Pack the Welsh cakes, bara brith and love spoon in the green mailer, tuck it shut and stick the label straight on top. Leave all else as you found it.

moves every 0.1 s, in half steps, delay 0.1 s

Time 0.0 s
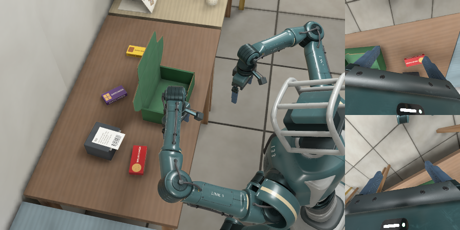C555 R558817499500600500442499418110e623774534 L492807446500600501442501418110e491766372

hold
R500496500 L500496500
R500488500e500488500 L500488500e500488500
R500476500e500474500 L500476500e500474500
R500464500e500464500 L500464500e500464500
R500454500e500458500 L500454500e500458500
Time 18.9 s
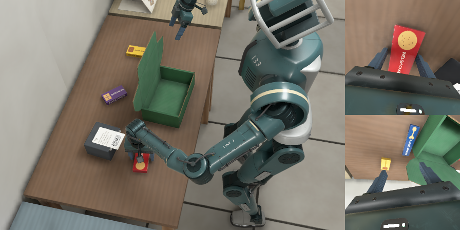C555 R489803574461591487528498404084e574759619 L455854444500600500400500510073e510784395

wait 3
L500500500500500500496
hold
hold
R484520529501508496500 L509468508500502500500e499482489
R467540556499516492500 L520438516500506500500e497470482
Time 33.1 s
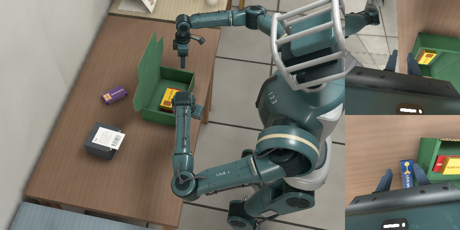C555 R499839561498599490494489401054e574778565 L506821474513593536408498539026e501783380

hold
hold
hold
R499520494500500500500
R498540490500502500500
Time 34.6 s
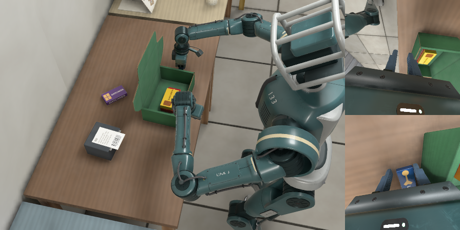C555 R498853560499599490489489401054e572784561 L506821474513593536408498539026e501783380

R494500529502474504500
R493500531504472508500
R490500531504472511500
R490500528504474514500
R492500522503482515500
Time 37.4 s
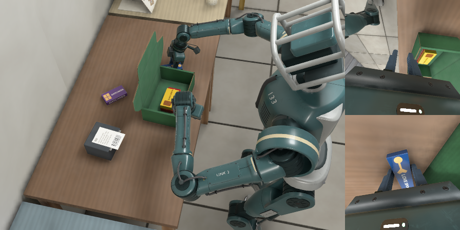C555 R486854567473596495516500401042e573785561 L506821474513593536408498539026e501784380

hold
R500500500500500500496
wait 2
R512476510500492500500
R531452522500484500500
R553444536499476502500
R570450541499470502500
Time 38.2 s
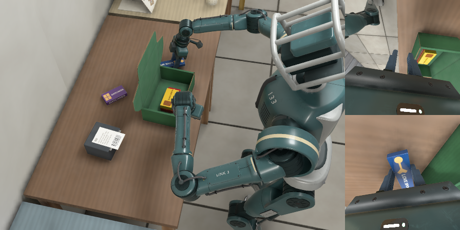C555 R490847570473596493524500403041e576782564 L506821474513592536408498539026e501784380

R576450539500466500500
R577444529500466500500
R571436509500466500500
R561432485498468499500
R535440451498468499500
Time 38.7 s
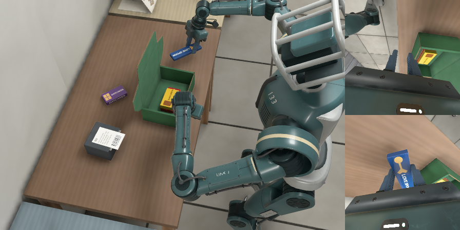C555 R510831577476596486553500415041e595773572 L506821474513592536408498539026e501784380

R506452423500468500500
R481470407501468498500e471498497
R466482405500468500500
R458492409500470500500
R454500411498470499500
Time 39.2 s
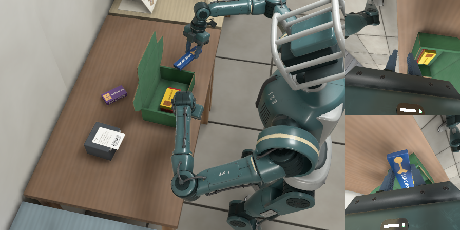C555 R508822555482596479575500434041e594770573 L506821474513593536408498539026e501783380

R451504411500470500500
R450506413499470502500
R449510414499470502500
R446510417500472500500e424512461
R450510423500474500500e428508459
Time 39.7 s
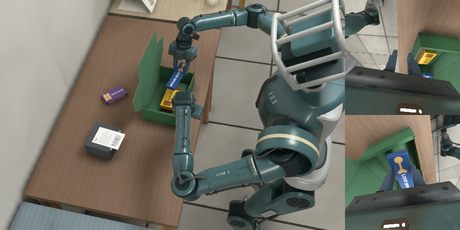C555 R494824531489596474591500458041e575776565 L506821474513593536408498539026e501783380

R456510433502478501500e441506462
R478506461500488503500
R492500488499496502500
R500500500
hold
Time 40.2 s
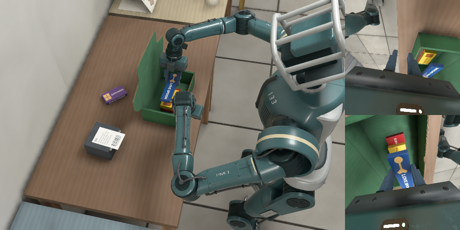C555 R487825520492596473596500470041e562778558 L506821474513593536408498539026e501784380

R500504500
R496526502
R493550502
R493562502500502500500
R494560501
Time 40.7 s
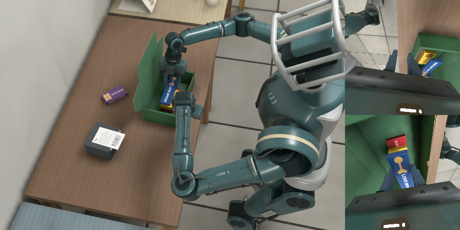C555 R486833520492596473595500470041e562780557 L506821474513593536408498539026e501784380

R494550501
R496538502500500500517
R497520500
hold
R500500500
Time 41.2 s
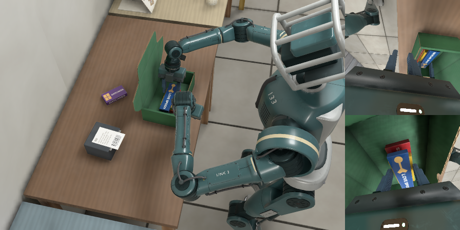C555 R485843520492596473595500470056e561785554 L506821474513593536408498539026e501784380

hold
hold
R507464504 L462492490505498497500
R516428508500500500468 L425484478511498496500
R524410517 L406478470515498494500
R531408528e528456536 L402476471516496493500
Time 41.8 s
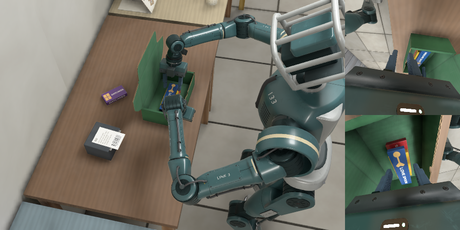C555 R487833522491596473595500470050e563782557 L495819471515590541407498538026e501783377

R530406540 L399476472516494493500
R526406544 L399474472518496494500
R518408548 L398472476521496494500
R509410552501500498500 L399468485522494492500
R499412558 L402464500523494491500
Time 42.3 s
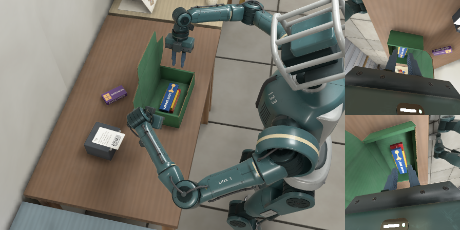C555 R494807533491596473595500470026e569771564 L468811463519580556406498534026e501781372

R489416564 L407460519523494491500
R476430571 L426462543523494491500
R462444575 L450466558522494492500
R450470578 L473480543514496496500
R441496578
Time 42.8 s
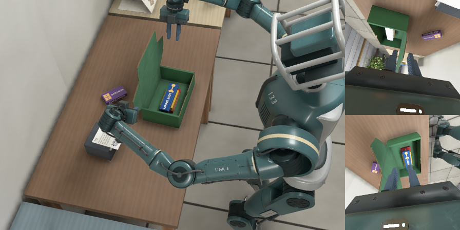C555 R488788552492596473595500470026e564761563 L449801472522565573404500529026e498776388

R443520567 L499500502
R450536555
R468534536
R487516515
hold
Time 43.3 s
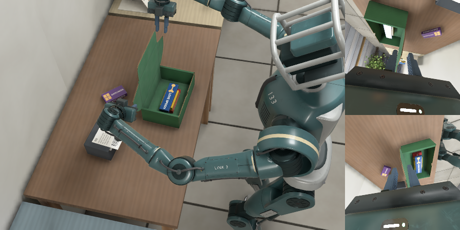C555 R477793566492596473595499470026e549754551 L448801473522564573404500529026e497776390

hold
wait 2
R500502500
hold
hold
R496532489 L508524525
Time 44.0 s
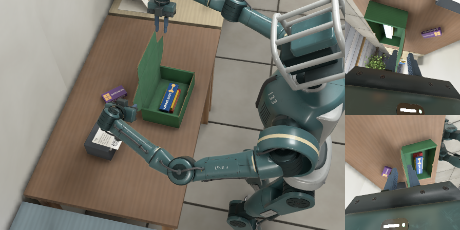C555 R477794566492596474595500470026e549754551 L448801473522564573404500529026e497776390

R494562479 L516546550
R492572481 L519552559
R495562483 L517542552
R497536487 L510526529
L502510510
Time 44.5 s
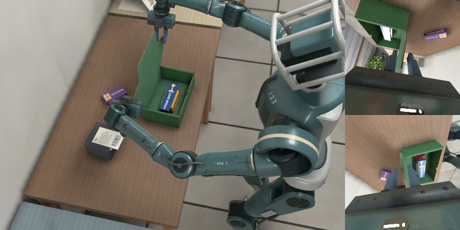C555 R475807562492596474595500470026e550762552 L452811484522564573404500529026e499779398

hold
R500498500500498500474 L500498500500500500474
hold
R500500500
hold
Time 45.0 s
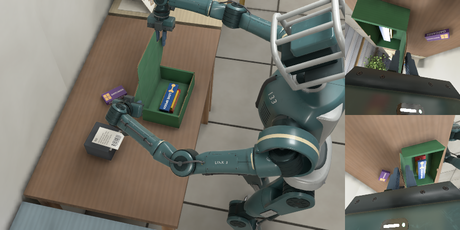C555 R475809561492596474596500470012e550763551 L452812485522564573404500529011e500780399

hold
hold
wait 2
R504500498500512500500e517502517 L504500498500488500500e498508470
R508500496500524500500 L508500499500476500500
R514502493500532503500 L513500497500470503500
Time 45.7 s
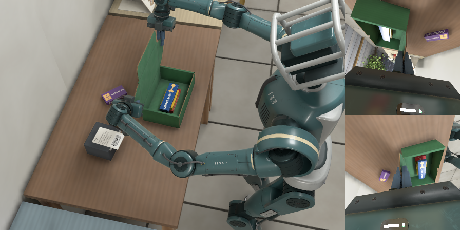C555 R475809561491596474595500467002e551763553 L452812485519564574403500525002e499780396

R518502491500536503500 L515502497502466504500
R518502491499538504500 L518502500502464504500
R516502490499538504500 L518502500502462504500
R514502489497538503500 L518502500503464503500
R516504487497538503500 L517502501503464503500
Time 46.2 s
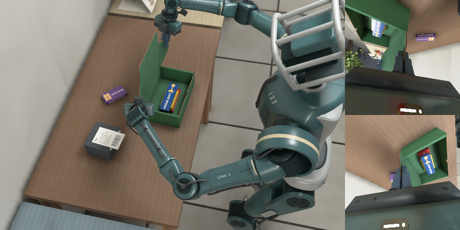C555 R479809559480596480579504439002e564768562 L456812484492563577400496493002e502787380

R516504487497536503500e533502519 L517504504503464503500
R516504487497536503500 L516504505503464503500
R513504487497538503500 L515504507503464503500
R511504486497538503500 L515504507503464503500
R510504485497536503500 L516504508504464501500
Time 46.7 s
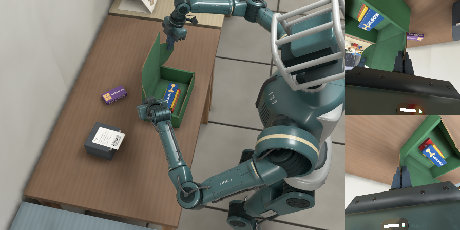C555 R483809556469594488553507415002e574770567 L460813484464560571409493459002e505792375

R511504483496536505500 L515504510504464501500
R511504483496536505500 L515504510506464502500
R512506482496536507500 L515504510506466505500e519532536
R511506480495536509500 L515504510508466506500
R509508479495536509500 L515504510508464506500
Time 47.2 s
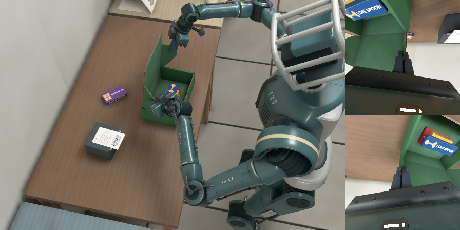C555 R486810552461592499520507402002e580771569 L464813486439554557429493430002e511802383

R508508481495534509500 L514504511509464505500
R508508481494534511500 L513504513509466505500
R505508481494534511500 L513504513509466505500
R504510480494534511500 L513506513511466506500
R506512479494532513500 L513508513511468509500e526514550
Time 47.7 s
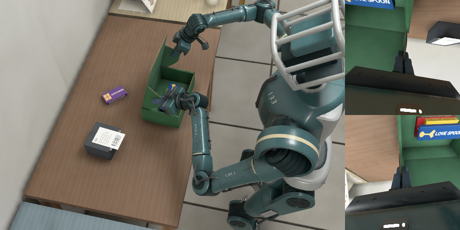C555 R488812548453588510485504401002e583774569 L468815488419546537457496410002e519810396

R508514481495530519500 L514508511513470513500e525512541
R514520483498520524500 L516512505513480519500e525514523
R517524485503510528500 L517518501513490526500e522518502
R519528490507500529500 L517520498510500529500e514516486
R521530494510494529500 L515522497506506531500
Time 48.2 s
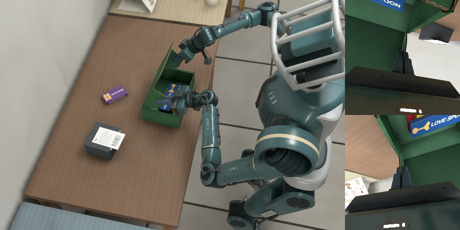C555 R491815544439577522463497407002e588778570 L472818490406527521479503402002e526814404

R520528498515486525500 L512520495502514530500
R517526498518482520514 L511520493497518526500
R510518498511488512500e523496503 L505512497497512516500
R504510498503494503500
hold
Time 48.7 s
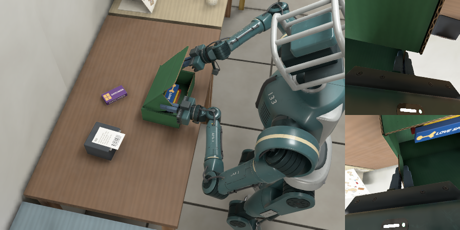C555 R495821543423559524472502404012e600779571 L475822488405503531469499405002e526817396

R503498503 L500502500
R525480497501498498500 L500502500499500502500
R547464497503496497534
R548464514505486491500
R536472532508476484500
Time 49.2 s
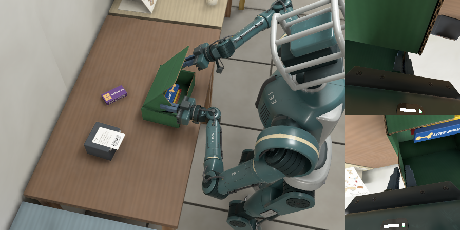C555 R500817543423559522474503403018e604775573 L475823488405504531469498405002e526817396

R526474544511472480500
R520476542510472482540
R512472536510470482535
R504470527511470480500
R492466519511470480500
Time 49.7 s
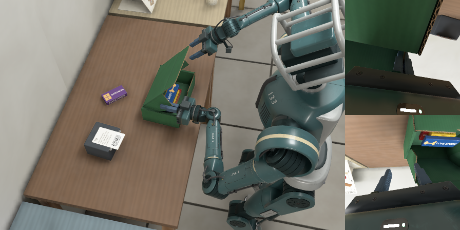C555 R508810552429570509500513401063e615761574 L475823488405504531469498405002e526817396

R484464510511470480500
R479464506510470482500
R478464505508470481500
R477462507511470480500
R477462507511470480500
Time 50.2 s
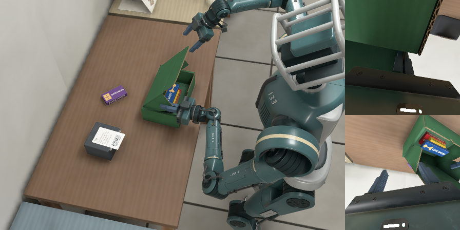C555 R504800556442582498530519407080e607762575 L475823488405504531469498405002e526817396

R477464502511472480500
R476466498511472480500
R475472493512470482500
R475478487511470483500
R475484480510472482500
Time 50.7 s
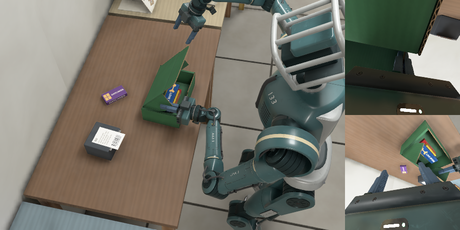C555 R497790556460591493558519421080e589763573 L475823488405504531469498405002e526817396

R475488474511472480500
R474494468511472480500
R474498463510472482500
R475500459510472482500
R473502457511470480500e437480464
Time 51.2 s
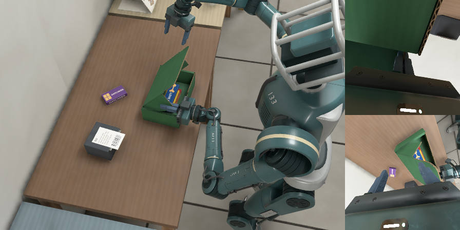C555 R490788548479597492580513442080e570760567 L475823488405504531469498405002e526817396

R474506453511472483500
R476510447510474485500
R478516441507476485500
R483518439507480485500e452490458
R490512461506488492500e472488474
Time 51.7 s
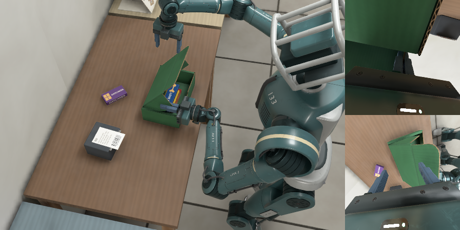C555 R483790534496600498594503465080e554757556 L475823488405504531469498405002e526817396

R497504487
hold
hold
R513508497
R525516495498502499500
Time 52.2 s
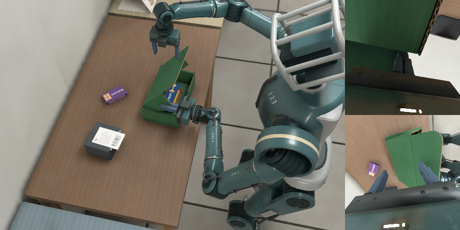C555 R482791529500600500596500470080e550755552 L475823488405504531469498405002e526817396

R527522496
R522524495
R519532495500500500500
R518540494
R518546494
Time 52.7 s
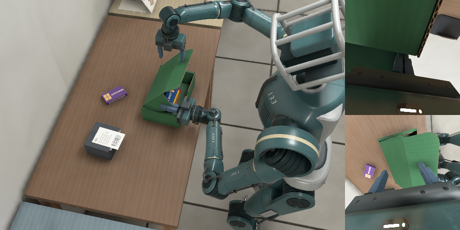C555 R488796528500600500595500469080e554759556 L475823488405502532468498405002e526817396

R517546495500500500497
R508546496
R500542500502500501492
R493540502
R489532504500500503490
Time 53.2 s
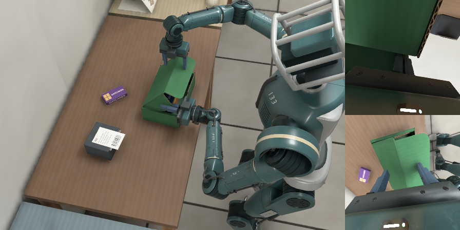C555 R491806527501600500595499469069e557764558 L475823488405503532468498405002e526817396

R490524502502500507500
R492516504504500514489
R496510502505500517500
R499506502505500517493
R499506502504500511500
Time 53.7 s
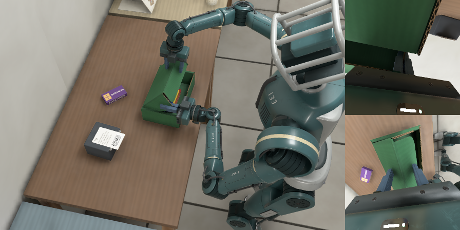C555 R489811527493600502595507470050e559767559 L475823488405504531469498405002e526817396

R503506500503500505500
hold
hold
hold
L500500500500500500514
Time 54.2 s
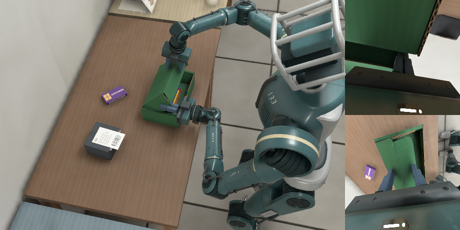C555 R489811527487599504594513470045e561767560 L475823488405503531469498405002e526817396

hold
hold
hold
hold
hold
L519498495
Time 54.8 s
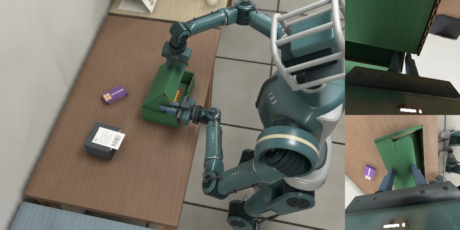C555 R489811527487599504594513470045e561767560 L475823488405503531469498405016e526817396

L555498483
L579494469e523516472
L583490459e521516465
R503512500502502507500 L565488452496502499518e516512459
R510520498505502517500 L542484449487504500500e504502451
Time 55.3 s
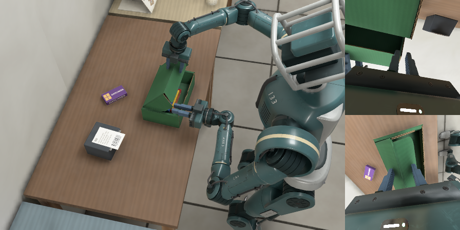C555 R489811527488599504595513470045e561767560 L489821482405503532468498405016e531820391

R517530495508500525500 L521484452479506501500e491492451
R521536494510500532500 L508490465470508502500e483486458
R521540494511500534500 L500496472465510502500e479480462
R518542494509500536500 L494496472463512501500e476476463
R515542494509500533500 L490498471463512501500e475474461
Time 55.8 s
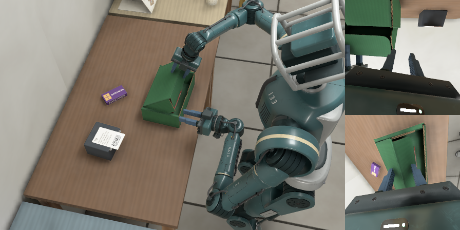C555 R494818526464593512588538472045e572771566 L496818471408510537462477410034e528818379

R512540495509500530500 L484498472465512502500e474472463
R508534496507500526500 L480500474465512502500e472468464
R505526497506500521500 L476502473463512501500
R504518498502500507507 L470504473463512501500
R504512498496500486500 L465504474465512502500
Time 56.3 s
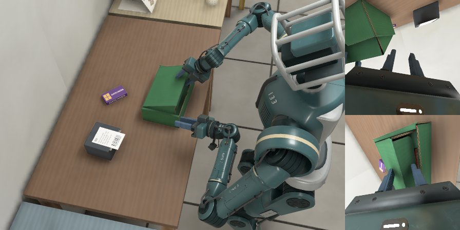C555 R497826525441578519575562476045e581777568 L492818464412523541453449428034e521809368

R507506498490500471512 L463506475465512502500
R507504498489500466500e473480496 L459508477463510501500
R510504498489500466508 L454508478463510501500
R517506495489500463500 L450510479463512501500
R514506496489500463504 L446512481464512499500e474454484
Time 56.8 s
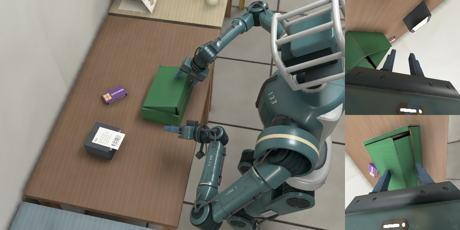C555 R499828524460591513586542472068e576774567 L481819457416536541448428455034e515799361

R513506497488500464500 L441514483466512501500e474452491
R510506498488500464500 L436516487465512502500
R507508498489500466500 L431518490463512501500
R504512498492500472500 L424520492463512501500
R504518498495500483500 L419522495463512501500
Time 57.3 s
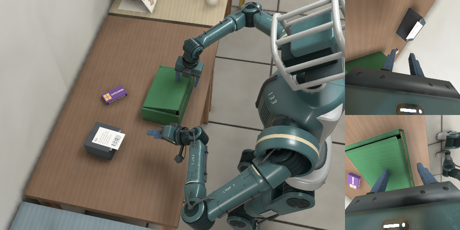C555 R502829523492600503595509469072e569773563 L464823453420548535445417488034e508787359

R504522498498500490500 L419522495466512501500
R503522500 L419520495469510500500
R500518500 L437516495477506502500
R500516500 L471506497489504501500
R500514500
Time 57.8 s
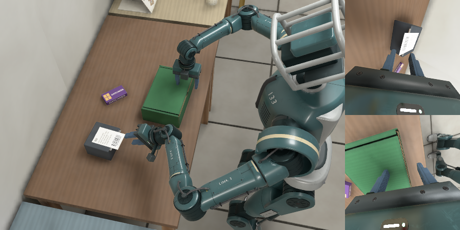C555 R503833523500600500595500469072e566775562 L443828451422557527446418518034e503781365

R500512500
R500510500 L502502501
hold
hold
hold
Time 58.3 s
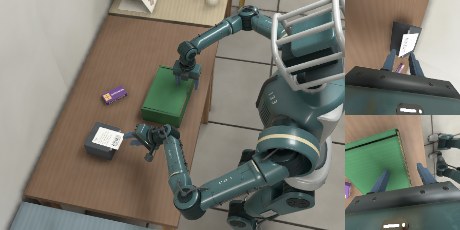C555 R503834523499600500595501469072e566775561 L443828451423557527446418519034e503780365

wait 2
L499502502
hold
L499502502
L499502502
hold
R500504500
R500472500498500499500
R496436507497504500460
R484424536491512505460
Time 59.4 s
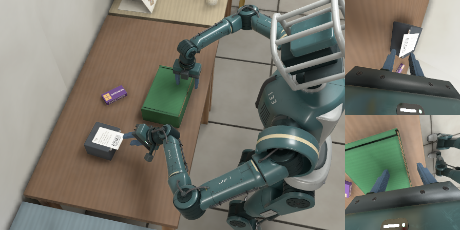C555 R503830523500600499595500469072e566775562 L442829451423557527446418519034e502780366

R471438564482518509460
R462460585478522511460
R455478593478522511460e524486515
R454488597478522511460
R456490595480522512466
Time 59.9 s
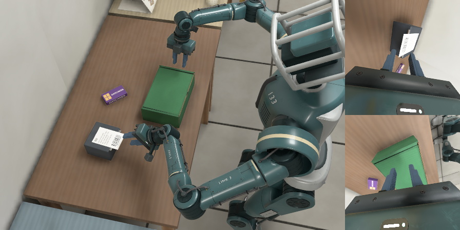C555 R494817543490598483588501452029e572769566 L442829451423557527446418519034e502780366

R461494589481522510500
R466494576485518509500
R480498543492510504500
R491500514
hold
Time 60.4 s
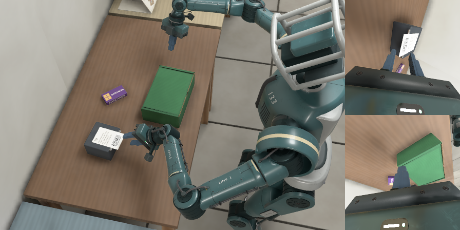C555 R486816561480594472580499440000e571769566 L442829451423557527446418519034e502780366

R500500500
L496502502
L478516505
L460530508e494506526
L454534512e494506529
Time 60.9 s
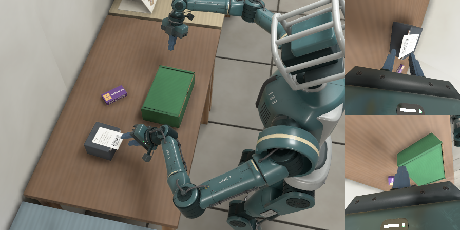C555 R486816561480594473580500440000e571769566 L439831452423557527446418519034e502781367

L459528513e495508532
L471506510
L482484506
L492480504
L497490500500498500486
